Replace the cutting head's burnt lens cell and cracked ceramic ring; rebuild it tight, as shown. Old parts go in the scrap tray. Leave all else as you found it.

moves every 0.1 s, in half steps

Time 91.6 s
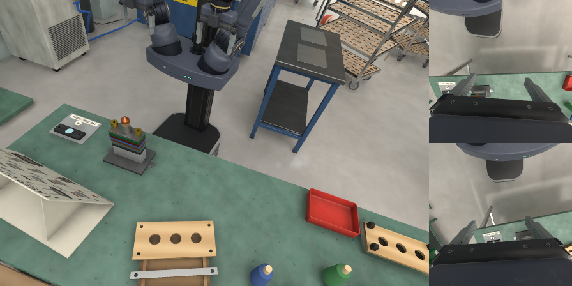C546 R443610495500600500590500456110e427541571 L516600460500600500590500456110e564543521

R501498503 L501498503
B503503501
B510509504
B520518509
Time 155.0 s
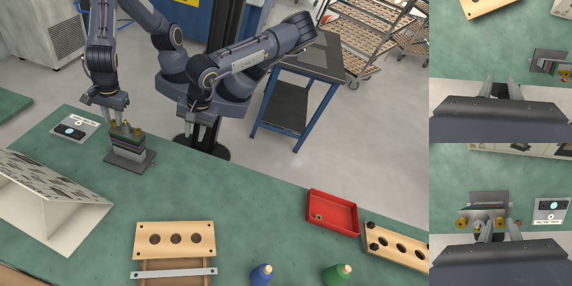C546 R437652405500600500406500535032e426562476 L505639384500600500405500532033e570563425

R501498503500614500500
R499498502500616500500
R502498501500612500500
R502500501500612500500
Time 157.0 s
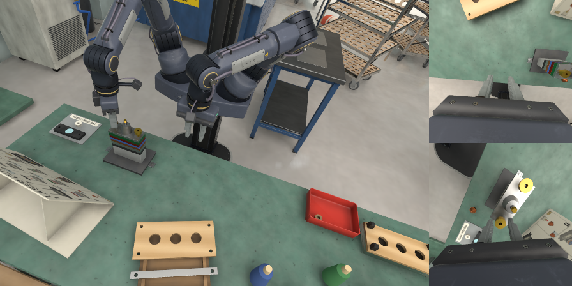C546 R437653405500600500521500402032e456553470 L505639384500600500405500532033e570563425

R501500503500610500500
R499500502500610500500
R501498503500612500500
R502498501500612500500
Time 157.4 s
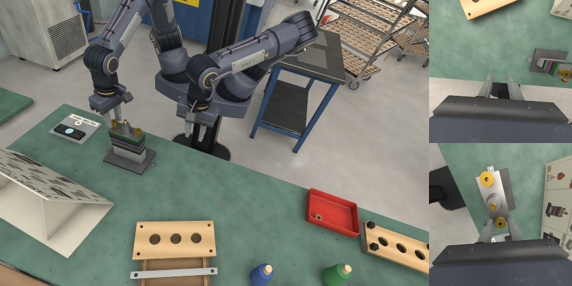C546 R437653405500600500443500418032e464554467 L505639384500600500405500532033e570563425

R501500503500612500500
R499500502499612502500
R499498502499590502500
R502498501500544500500
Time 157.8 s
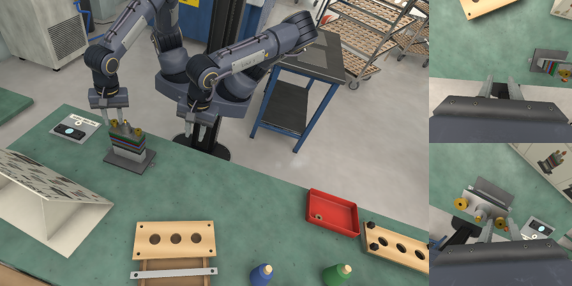C546 R437653405500600500401500484032e473556464 L505639384500600500405500532033e570563425

hold
hold
R501500503500500500468
hold
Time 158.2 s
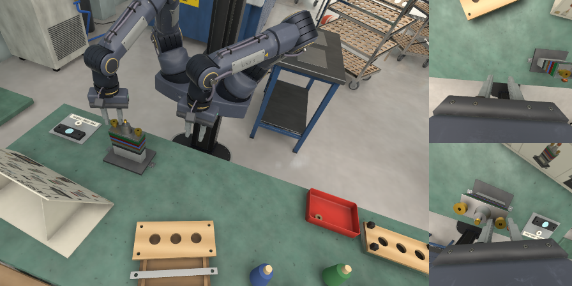C546 R437653405500600500401500485031e473556464 L505639384500600500405500532033e570563425

hold
R499498502
R499498502500492500500
R499498502500454500500
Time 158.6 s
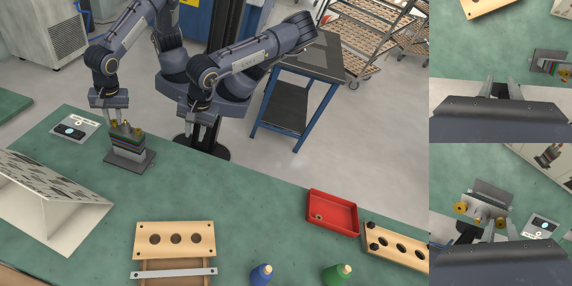C546 R437653405500600500402500479024e472556464 L505639384500600500405500532033e570563425

R499498502500412500500
R499498502500392500500
R499498502500388500500
R499496502500388500500
